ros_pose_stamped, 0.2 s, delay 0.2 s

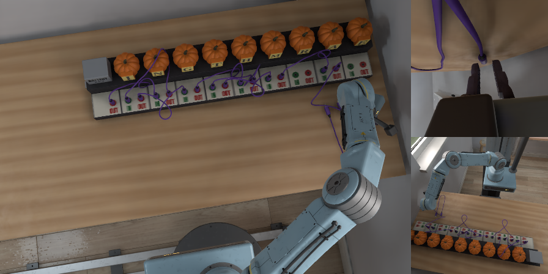R 455 -531 26, -42 -46 -78, 74 -67 0, 22. Base. Camera 334 7 1200, 15 -3 -99, -17 -99 0
pose: {position: {x: 0.4555, y: -0.5307, z: 0.0256}, orientation: {x: 0.863, y: 0.383, z: -0.302, w: 0.134}}
gripper: {position: 0.0218}
base: {forward: 0.0000, left: 0.0000, turn_left: 0.000}

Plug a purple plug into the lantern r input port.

pose: {position: {x: 0.4554, y: -0.5310, z: 0.0144}, orientation: {x: 0.863, y: 0.383, z: -0.302, w: 0.135}}
base: {forward: 0.0000, left: -0.0001, turn_left: 0.000}
